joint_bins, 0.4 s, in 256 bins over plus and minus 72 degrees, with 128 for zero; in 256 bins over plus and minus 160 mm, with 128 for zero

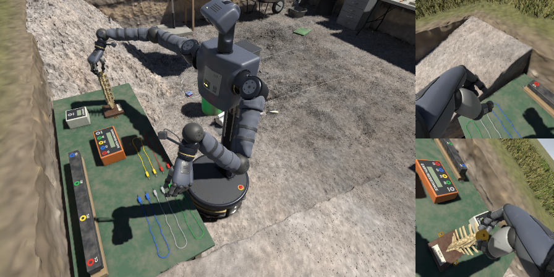R joints 58 87 -57 56 118 -68 -57, 454 -682 1057, 0 0 -100, 94 34 0, 18, tips 16 30 124, 25 62 125, 6 64 125, -10 40 63, -21 39 56. L joints 41 27 -9 110 9 -108 77, 607 331 1128, 44 -26 -86, -46 -89 3, 8, tips 15 -30 124, 16 -63 125, 6 -44 74, -10 -40 66, -21 -39 60. Torso joints 761. Base. Camera 783 726 1831, -46 -51 -72, -77 64 4

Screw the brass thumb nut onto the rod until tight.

118 143 124 161 101 162 205 7 128 128 128 127 127 128 128 127 128 128 128 126 128 128 127 128 128 128 128 128 128 128 22 128 128 128 128 128 128 128 128 128 128 128 128 128 128 128 128 128 128 128
